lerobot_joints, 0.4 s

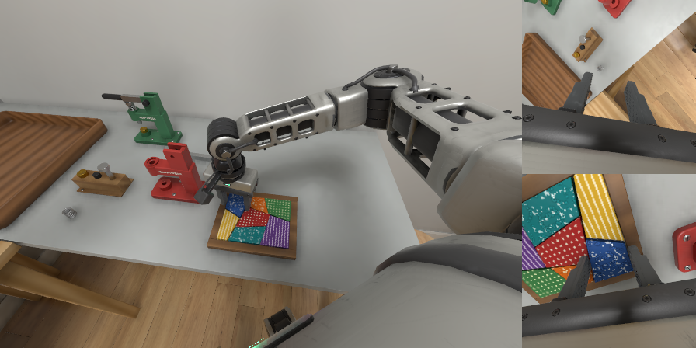R joints 78 33 -98 105 -103 79 -64, 400 -101 35, 0 0 -100, 67 74 0, 54. L joints 101 50 -68 117 -90 104 -28, 424 190 332, 37 -3 -93, -93 7 -37, 46. Torso joints 406. Base. Head -26 49. Camera 110 -34 477, 59 -29 -75, -44 -90 0
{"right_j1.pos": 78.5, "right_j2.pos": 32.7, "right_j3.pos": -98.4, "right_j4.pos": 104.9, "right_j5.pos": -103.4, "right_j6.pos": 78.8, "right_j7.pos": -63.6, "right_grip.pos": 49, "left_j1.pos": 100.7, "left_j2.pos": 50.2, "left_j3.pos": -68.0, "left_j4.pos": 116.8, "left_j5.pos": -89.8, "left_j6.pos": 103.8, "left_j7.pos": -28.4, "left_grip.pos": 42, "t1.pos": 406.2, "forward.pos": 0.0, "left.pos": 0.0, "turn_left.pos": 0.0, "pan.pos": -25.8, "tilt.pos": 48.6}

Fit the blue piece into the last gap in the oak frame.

{"right_j1.pos": 78.6, "right_j2.pos": 32.7, "right_j3.pos": -98.5, "right_j4.pos": 105.2, "right_j5.pos": -103.8, "right_j6.pos": 78.8, "right_j7.pos": -63.2, "right_grip.pos": 63, "left_j1.pos": 100.7, "left_j2.pos": 50.2, "left_j3.pos": -68.0, "left_j4.pos": 116.8, "left_j5.pos": -89.8, "left_j6.pos": 103.8, "left_j7.pos": -28.4, "left_grip.pos": 42, "t1.pos": 406.2, "forward.pos": 0.0, "left.pos": 0.0, "turn_left.pos": 0.0, "pan.pos": -25.8, "tilt.pos": 48.6}
